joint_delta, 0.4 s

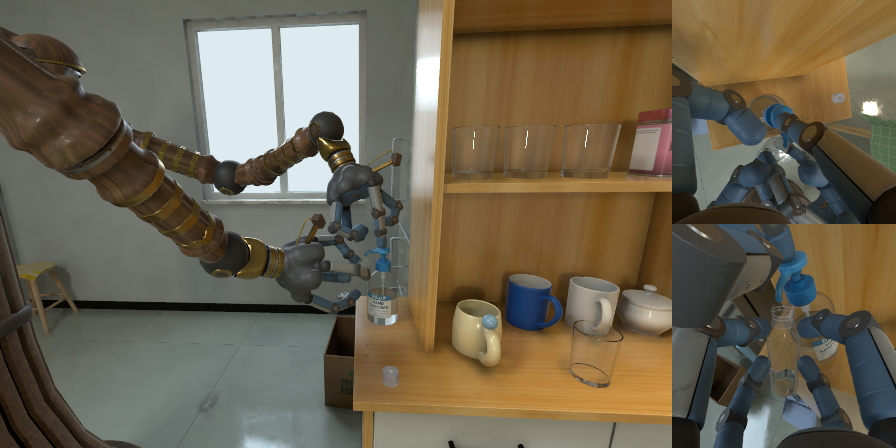R joints 17 94 -133 97 164 44 107, 846 92 98, 79 51 -35, -5 -52 -85, 49, tips 0 -34 178, 33 0 179, 1 35 179, -35 -1 179. L joints 31 63 -62 83 58 -77 169, 902 96 179, 42 -36 -83, 52 -66 54, 16, tips 0 1 179, 34 0 132, 0 -34 132, -34 0 132. Torso joints 383. Camera 860 -563 372, -8 97 -23, 100 7 -2

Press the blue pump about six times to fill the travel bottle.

R500502500503502501499485t500503499i497499499m498494498r508503497 L501506495500504499504498t500499499i500500500m500500501r500500500 T499
